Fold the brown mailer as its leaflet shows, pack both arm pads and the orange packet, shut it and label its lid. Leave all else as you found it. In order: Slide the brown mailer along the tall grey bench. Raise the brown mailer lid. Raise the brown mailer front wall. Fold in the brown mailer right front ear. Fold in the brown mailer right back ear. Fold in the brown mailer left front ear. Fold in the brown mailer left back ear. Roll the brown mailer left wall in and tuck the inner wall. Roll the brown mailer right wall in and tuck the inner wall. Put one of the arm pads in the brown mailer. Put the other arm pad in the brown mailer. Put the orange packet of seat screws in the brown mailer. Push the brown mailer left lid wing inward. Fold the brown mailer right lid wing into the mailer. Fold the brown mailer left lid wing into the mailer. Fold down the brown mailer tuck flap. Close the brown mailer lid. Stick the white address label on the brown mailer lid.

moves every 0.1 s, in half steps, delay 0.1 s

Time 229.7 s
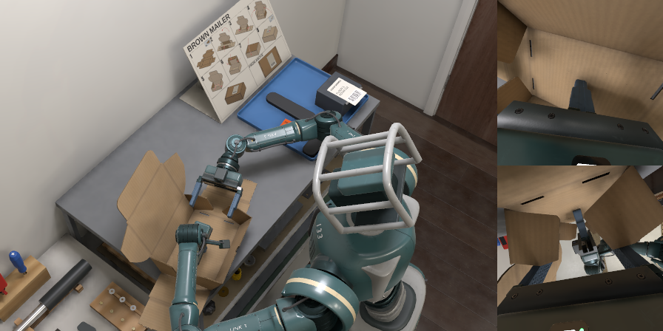C554 R478898496466524409593494463109e569883566 L472919477512594533465535413000e468867384

R516524493499500494500 L500490500
R506524499502500501500 L501458498
R502522501 L498430496e494464498
L494422488503500500500e497460485
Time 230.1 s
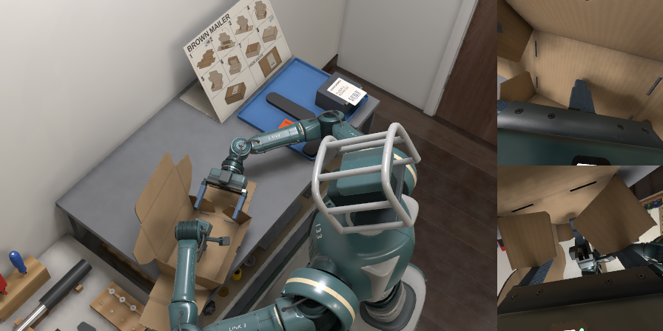C554 R481898495466524409593494464109e572883567 L472914476513594532466534413000e467866385

L483432463507500498500
L472442439512500494500
L466450421515500491500
R501522498502500501500 L464456417516498493500
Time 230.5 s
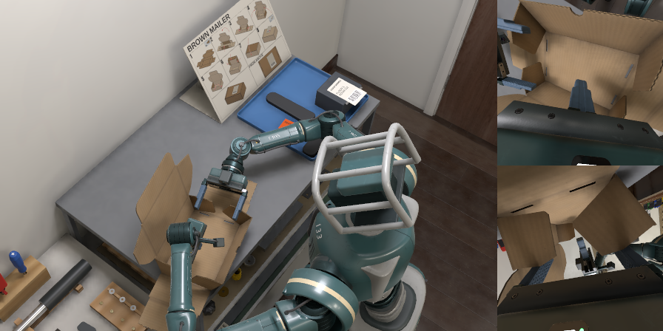C554 R481899495466524409593493464109e572883567 L468899467515591538467541415000e469860376

L463470416515496491500
L461486415513492487500
R500522500 L460508413509484482500
L458526412508478481500
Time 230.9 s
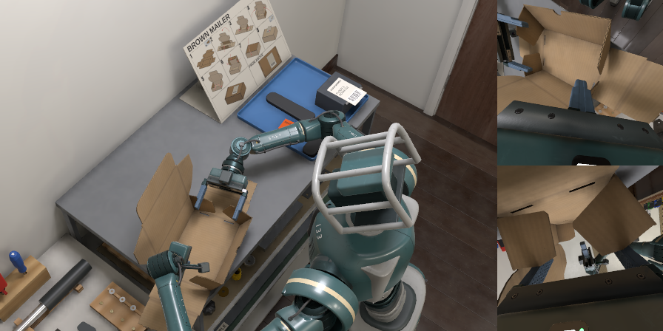C554 R481899495466524409593493464109e572883567 L461894449519585548474552419000e478858357

L456536411506476479500
L456538411505476478500
L457540414504478480500
L459544418505480481500
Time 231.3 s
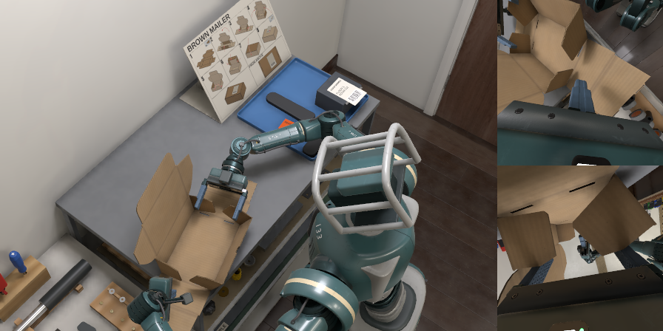C554 R481899495466524409593493464109e572883567 L452901430523580556496558419000e488858345

L462548423507484485500
L467554430508490491500
L472558436508496493500
L477556443507498495500
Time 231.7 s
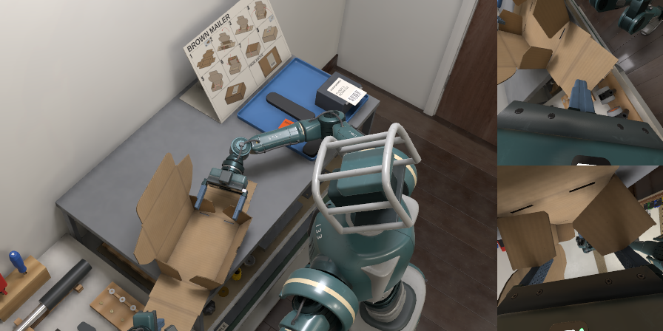C554 R481899495466524409593493464109e572883567 L445910414524574563509562422000e493857340

L485538465
L493514489501500498500
hold
hold
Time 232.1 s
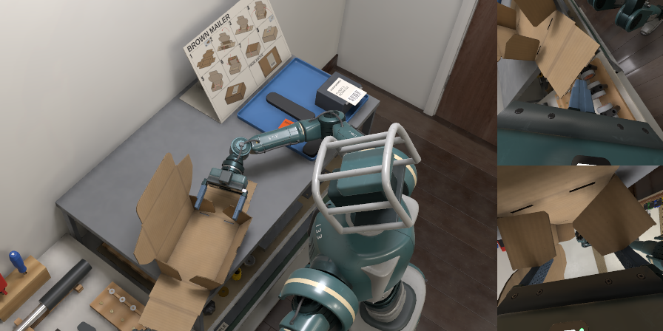C554 R481899495466524409593493464109e572883567 L443916408525572565511565424000e493859340

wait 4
L500500500
hold
hold
L499502502
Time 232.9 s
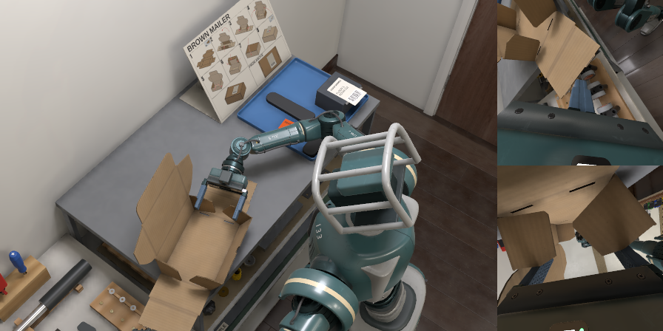C554 R481899495466524409593493464109e572883567 L443916408525572565511564424000e494858340

L501516506
L502538510503500500500
L505548517
L509538528501500498500e490506510
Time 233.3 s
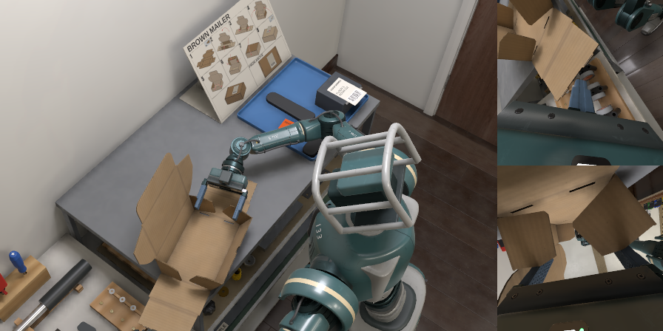C554 R481899495466524409593493464109e572883567 L444921409525571566511565425000e493859341

L510514532
L508486525
L506470518496500502500
L506458521493500502500
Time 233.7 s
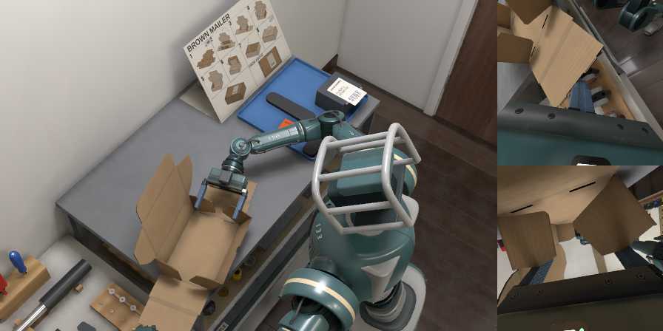C554 R481899495466524409593493464109e572883567 L445922413525571565511565425000e492860342

L508454525491502505500
L507448523488506508500
L510444526486508511500
L512442530486508514500
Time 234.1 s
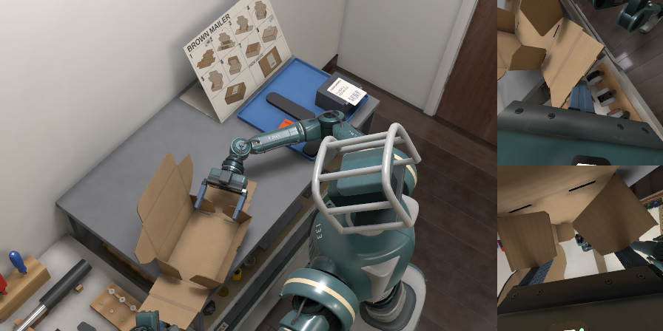C554 R481899495466524409593493464109e572883567 L447912418523577559506560420000e492858341

L514444534487510513500
L513446538488510511500
L514448543488512511500
L515452545489512514500
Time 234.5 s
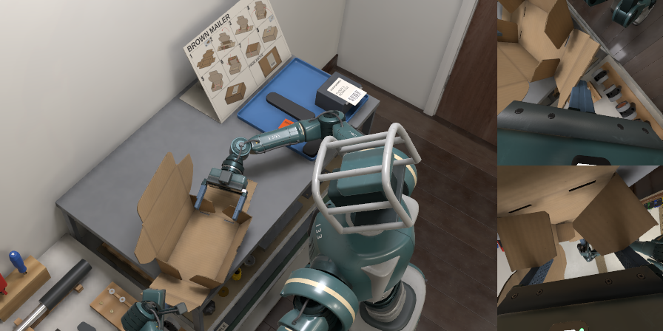C554 R481899495466524409593493464109e572883567 L450900425519584550495552415000e490856343

L518458548488512518500
L520464552487514523500
L520472558484514526500
L521480560482516529500
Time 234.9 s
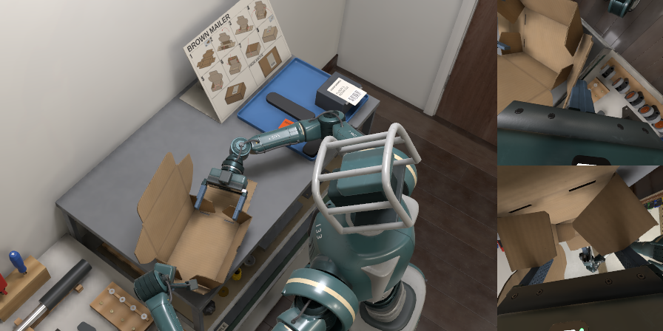C554 R481899495466524409593493464109e572883567 L453891435511591540480542411000e485856348

L519488562479514529500e455486559
L517494562479514529500e455484569
L515494564480510528500
L515500564484502523500
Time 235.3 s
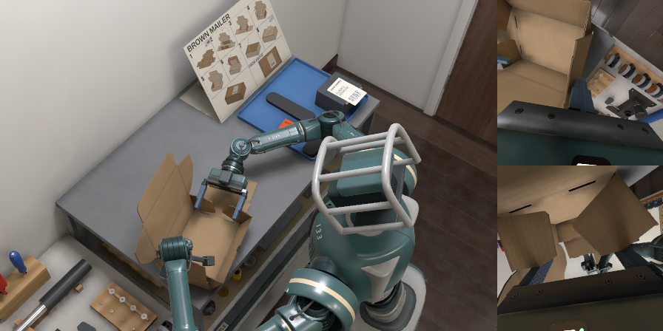C554 R481899495466524409593493464109e572884567 L457888447494596526464522409000e476853360

L513502551487498516500
L506502528
hold
hold
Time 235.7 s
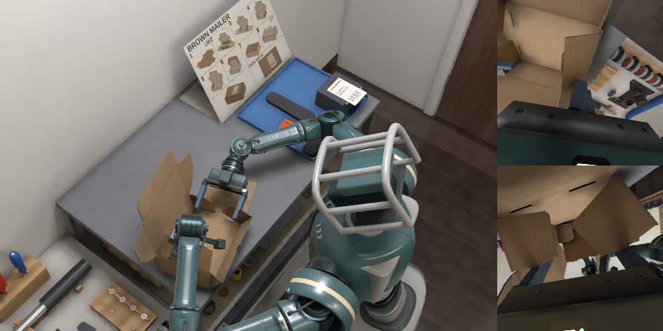C554 R481899495466524409593493463109e572884567 L459888455485597518463511408000e469852373

R494522501502500501460
R487524503503502503460
R485526503503500505460
R487526503502500507465
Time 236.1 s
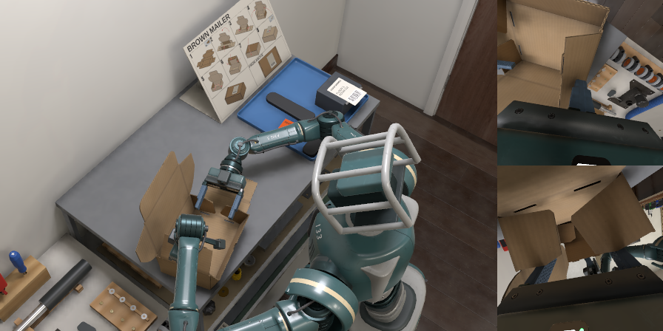C554 R479899496465524409593494463091e571884566 L459888455485597518463512408000e469852373

R490526500504500508500
R493524499504500508500 L499504502
R496520499 L501508511500500503500
L504514521499502504500
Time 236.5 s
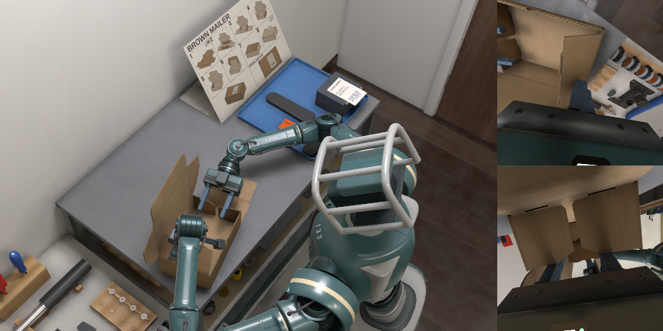C554 R477901496464524410593500463059e570885565 L459888455485597518463511408000e469852373

L503516528499502504500
L501516527499500504500
L499510517
L499506507
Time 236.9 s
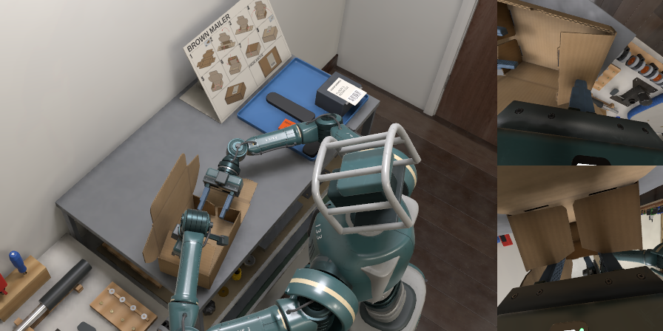C554 R477901496464524410593501463059e570885565 L460891460481597517462508408000e468853378

hold
hold
L494510495496500505540
L487516487494500511540
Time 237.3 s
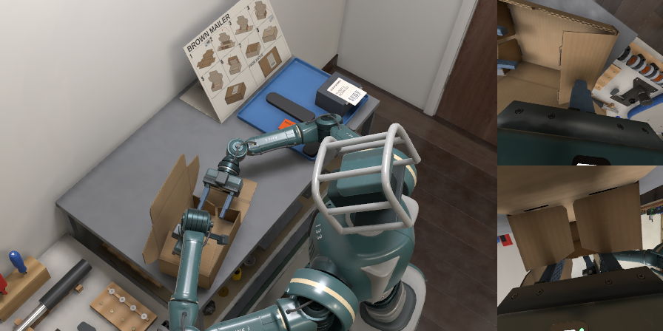C554 R477901496464524410593501463059e570885565 L460891460480597517462508408000e468853378

L485520483493500512540
L485524483496500512540
L486530486497500510540
L488534490499498507539
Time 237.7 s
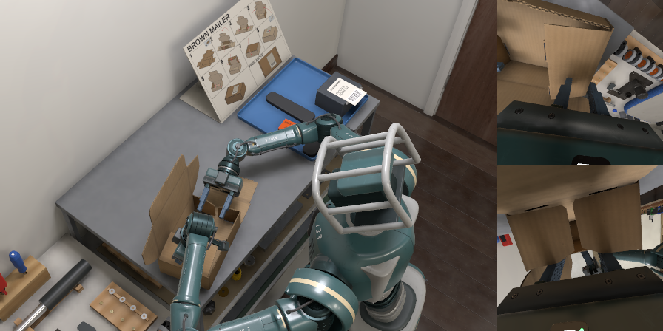C554 R477901496464524410593501463059e569885565 L458895457472595513462501408035e468853377

L490540497501498506500
L487544503502500507500
L489546504504500508500
L489544501502500507500
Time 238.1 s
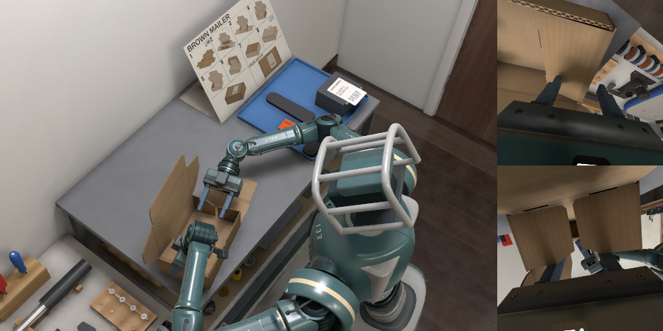C554 R477901496464524410593501463059e569885565 L456903457467593514462500407069e469857375

L490544497502500507500
L489544494502500507500
L491540492502500507500
L491532492502500507500
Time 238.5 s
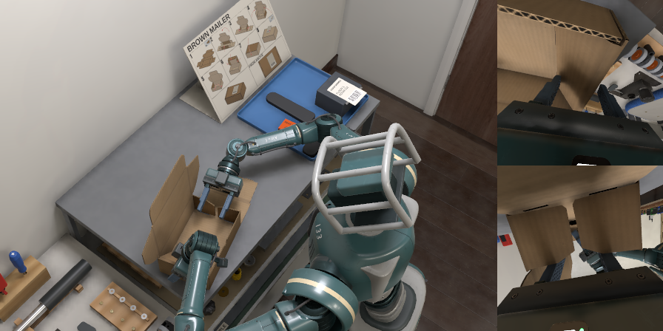C554 R477901496464524410593501463059e569885565 L454911456462591516462500407070e470860373

L494520495
L497510497
hold
hold
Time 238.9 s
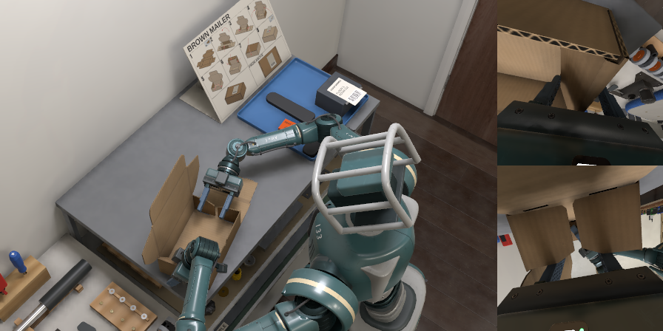C554 R477901496464524410593501463059e570885565 L453914455460590517462500407070e471862372

L498502499500500500460
L498502499499500502460
L497500497497500500460
L497500497496498502460
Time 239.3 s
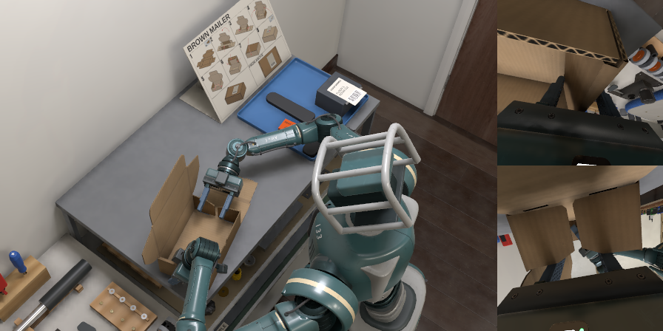C554 R477901496464524410593501463059e570885565 L453914455459590517462500407052e471862371

L495502496496498502465
L495506493495498503500
L493512492
L495520493
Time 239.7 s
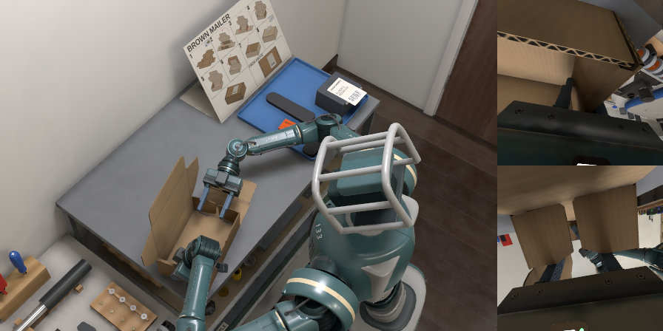C554 R477901496464524410593501463059e569885565 L453914455458590515462499407026e470862373

L495528493
L497536495
L497542495493498499500
L497546495
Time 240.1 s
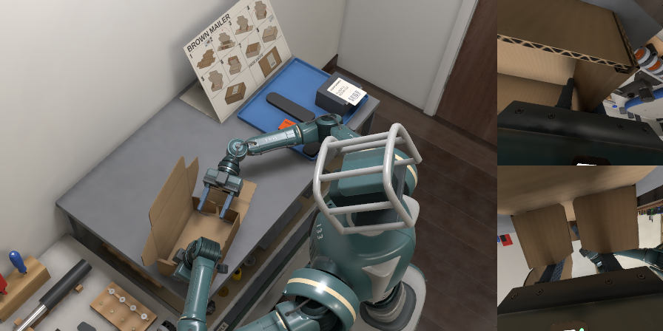C554 R477901496464524410593501463059e569885565 L453914455457589517463499407023e471863372

L497546495
hold
hold
hold
L495530493494500495500
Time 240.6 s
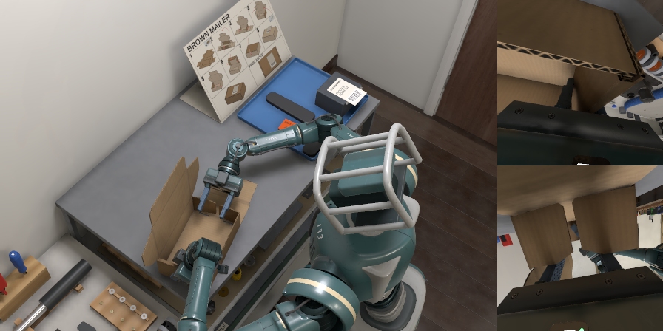C554 R477901496464524410593501463059e569885565 L453915455457589517463499407024e471863372

L495518493
L495508493497502495500
L495500493498502496490
L495498496497502497490
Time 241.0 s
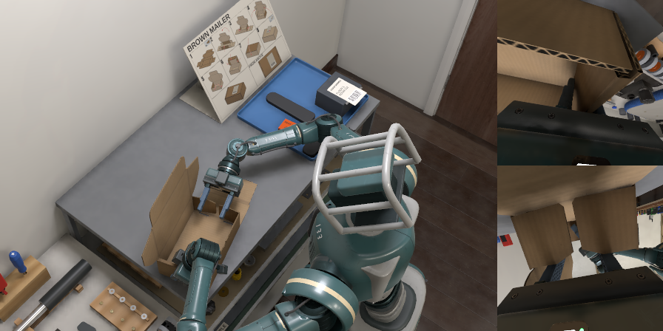C554 R477901496464524410593501463059e570885565 L453915455459589517463501407020e471863371

L495498496496500499491
L497498497497500500492
L498500499499500502492
L499502502499502502493
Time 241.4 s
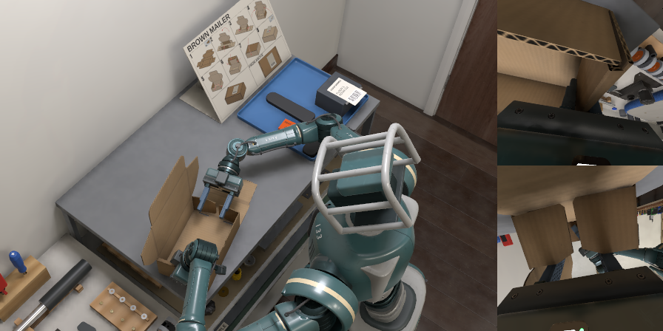C554 R477901496463524410593501463059e570885565 L452915454460590517463501407013e471862370

L499502502499502502495
L500500503499500502495
L500500503500500500495
hold
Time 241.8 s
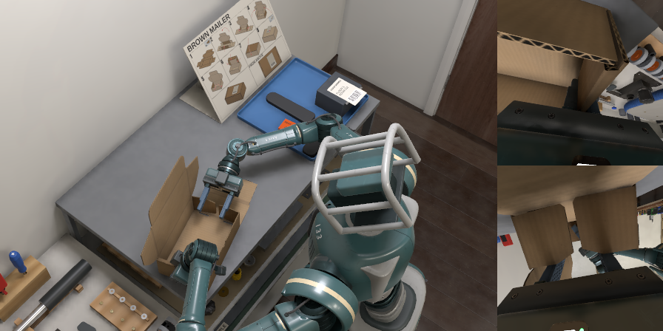C554 R477901496463524410593501463059e570885565 L452915454459590516463500407009e471862370

hold
L500508503500502500500
L499516502497500500500
L500520500496500502500
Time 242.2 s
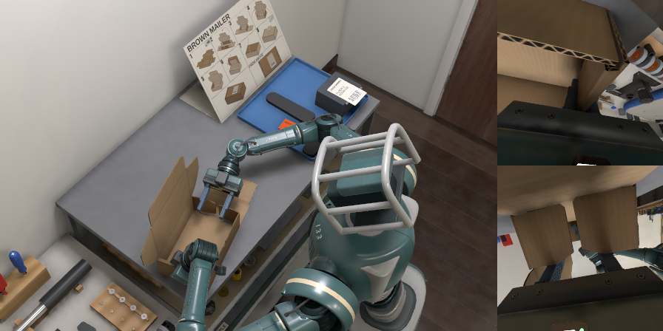C554 R477901496463524410593501463059e570885565 L452915454459590516463499407009e471863371

L500528500
L498534499496500502500
L498538499
L500538497
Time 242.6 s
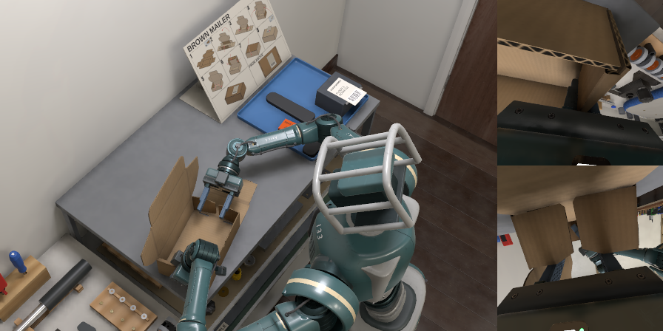C554 R477901496464524410593501463059e569885565 L452915454458589516463499407009e471863371

hold
hold
R498512493500500497460 L500526500497500497500
R497506487501500498460 L500518500
R497494487500500500460 L500510500500500497500
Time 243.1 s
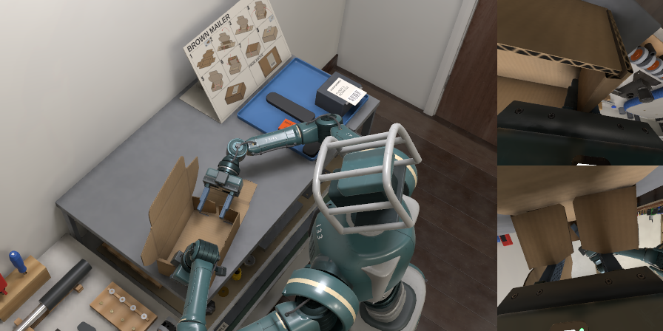C554 R477901496464524410593501463058e569885565 L452916454458589516463498407009e471863371

R500482500500500500460 L500502500501502496500
R514474524500500500461 L500500500
R529478550500500500500e536478522
R542484572e553478527
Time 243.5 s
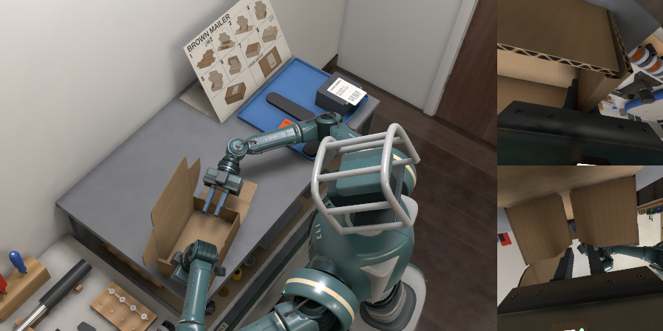C554 R478898496464525410593500463021e570884566 L452916454459590516462500408009e471863370

R550488587 L502500501
R553492594503496505500 L501496508504500498500
R553492597510494510500 L502492520507502498500
R550498597522488520500 L503492541508506496500
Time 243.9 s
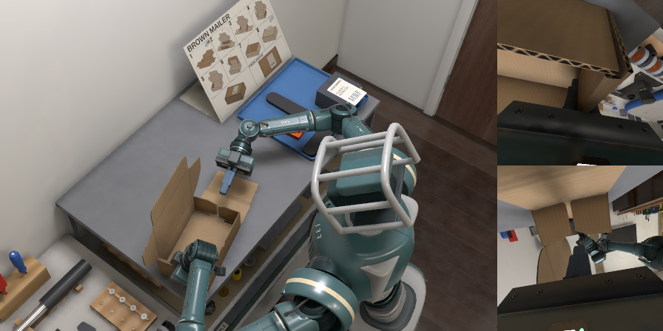C554 R488895514464525410593502463000e582880572 L452915454460590517462500408009e471863370

R547504597535480533500 L505496561509508495500
R544508598544474544500 L507500570511510496500
R545508601548474546500 L509502572511510496500
R545508601550474546500e530470511 L507500570511510496500
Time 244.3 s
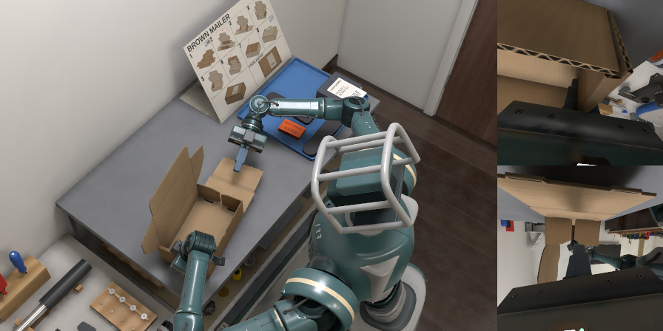C554 R498895534468537413593529478000e590875574 L453915465464590524457507410009e469864377

R542508601550472546500e529472508 L507500565509508495500
R543508602551472549500e532472508 L504500542
R540512600548474546500e535480505 L502500517503502500500
R534526582541478536500
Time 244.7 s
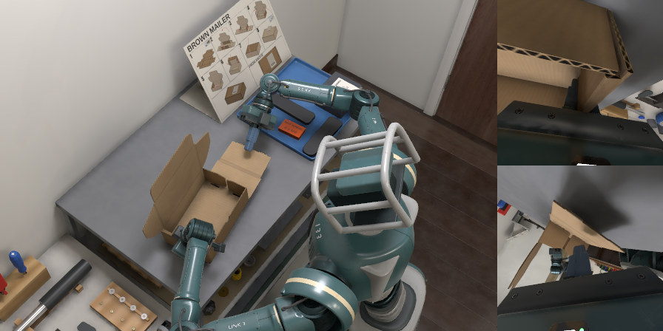C554 R507897555467556424578562512000e597869576 L454915478468589531453513413009e467866386

R523544557532484524500
R512566533522492510500
R504576508516496500500
R488560480
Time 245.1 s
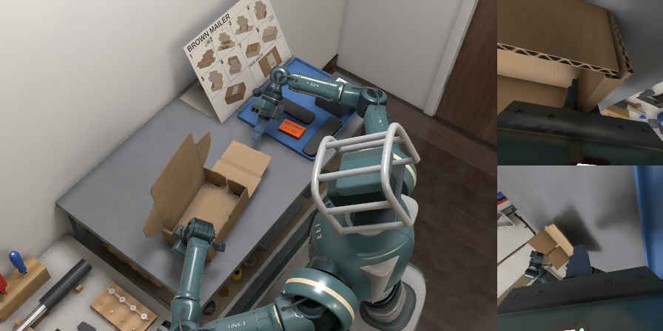C554 R512905569464566435563569536000e602869576 L454915478467589532453513413009e467866386

R476530457505500497500
R472508446
R470494445504500498500
R470478448 L502502501496500502500
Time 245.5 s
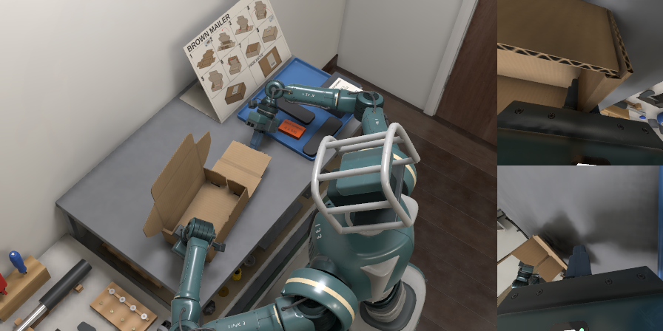C554 R509914562466570437564566539000e599872576 L454915478467589532453513413009e467866386

R472464452504500498500 L502504501492500504500
R475456454507500498500 L500506503489500507500
R477456456513496497500 L500506503489500507500
R479456460518492497500 L502506501489500507500
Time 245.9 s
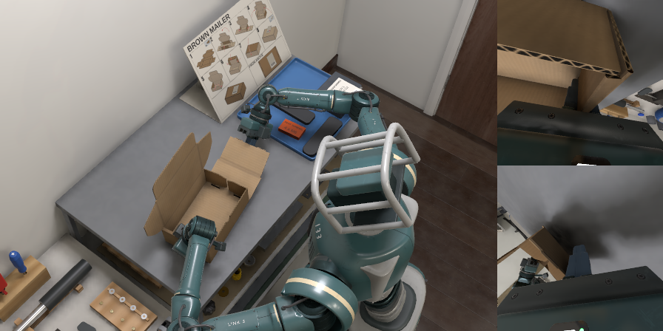C554 R503907551467573440565564542000e595871576 L454916478465590527452508413009e467866389

R477456461525490497500 L502508501489500507500
R477462458532488498500 L502510501488498506500
R476466457537482502500 L502512501486498504500
R474470456540480504500
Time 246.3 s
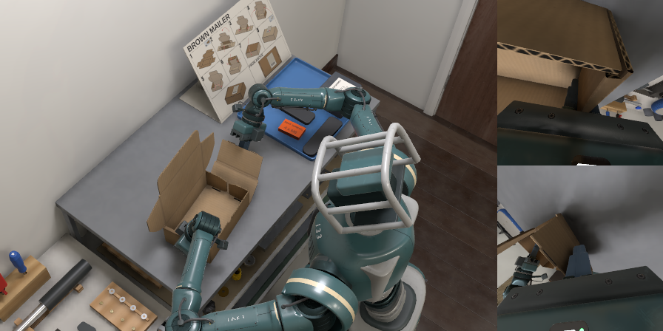C554 R498898543472583452562554557000e587867576 L454916479461589521452500412009e466865393

R472474455543478504500e432468489
R468478454543480501500e426464484
R465482454543482501500
R464486453537488502500
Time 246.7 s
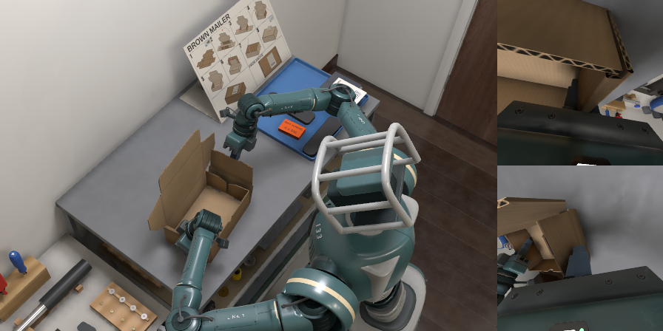C554 R493893533476594475551534579000e573861574 L454916479460589520452498412009e466865394

R465492451532494502500 L500512497494500501500
R467500452529500503500
R467504455523502503500
R477506471513502503500
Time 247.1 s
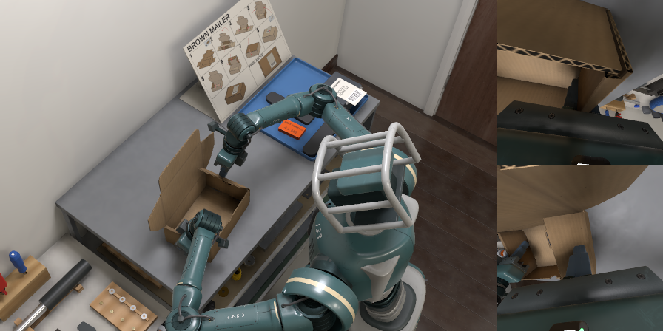C554 R486891524476597499546513588000e558856567 L454916479460589520452498412009e466865394

R489504488
hold
hold
R502508510504500501540
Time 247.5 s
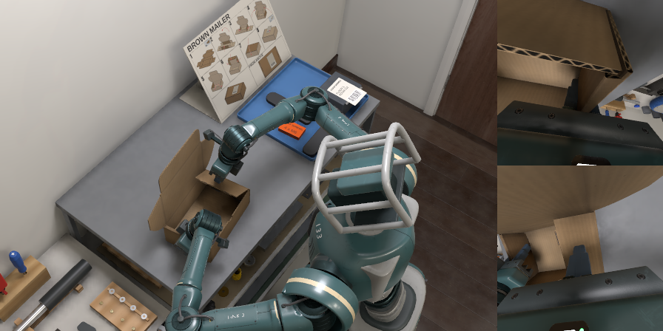C554 R483892520475597505547508588000e553855564 L454916479460589520452498412009e466865394

R506516521509500502540
R507522529512502502540
R506526528512502502540
R504528521510502503540
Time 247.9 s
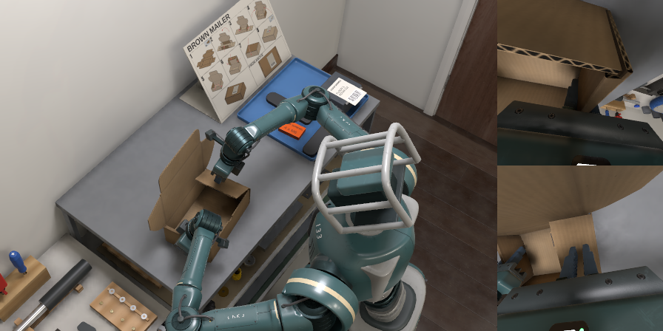C554 R484893523473596510547504588016e555855565 L454916479460589520452498412009e466865394

R502532517507502503540
R496538512505502507536
R491544508505500507500
R489546507505500507500
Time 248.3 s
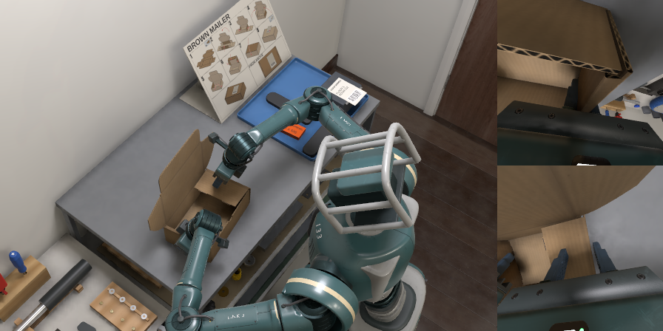C554 R484899526470594516548500588052e557857566 L454916479460589520452498412009e466865394

R491546508505500507500
R497546510503500505500
R498544512503500505500
R500542513503500505500
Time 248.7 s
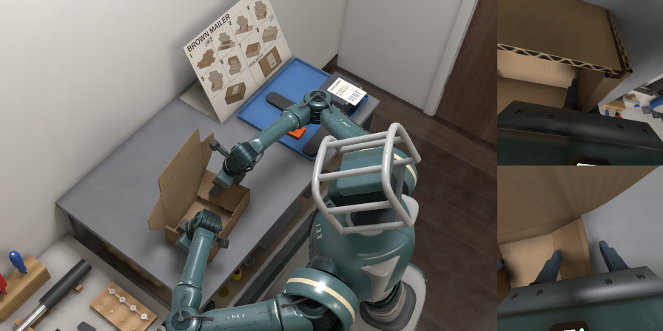C554 R483908527465592519548500588070e558862567 L454916479460589520452498412009e466865394

R501534511504500508500
R501522508
hold
hold
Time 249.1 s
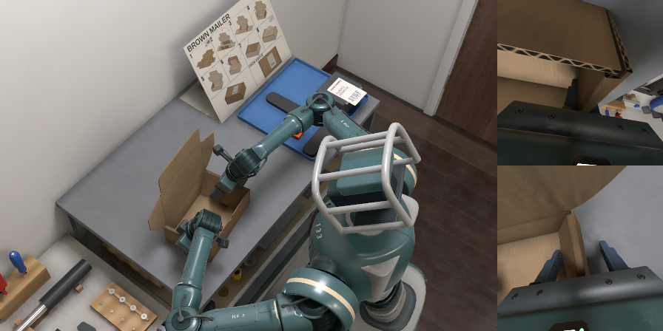C554 R483915529461590521548500588071e561865568 L454916479460589520452498412009e466865394

hold
R500502503501500498460
R502502501500500500460
R502500501500500500460
R500500503500502500460
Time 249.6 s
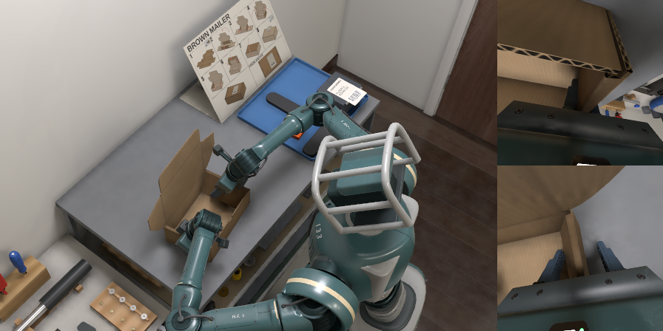C554 R483915529461590521548500588058e561865568 L454916479460589520452498412009e466865394

R499500502500500500460
R500500503501500498460
R502500507
hold
